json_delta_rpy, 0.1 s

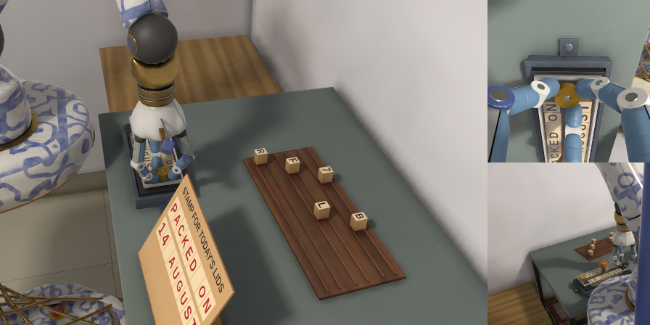R 336 -115 861, 0 1 -100, -87 49 1, 20, tips 0 -19 146, 14 9 145, -13 14 145. Base. Camera 242 -929 1499, 23 76 -61, 96 -27 3

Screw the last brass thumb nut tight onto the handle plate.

{"arm": {"position": {"x": 0.5, "y": 0.1, "z": 0.1}, "rotation": {"roll": 0.0, "pitch": 0.0, "yaw": 1.9}, "grip": 0.15}}
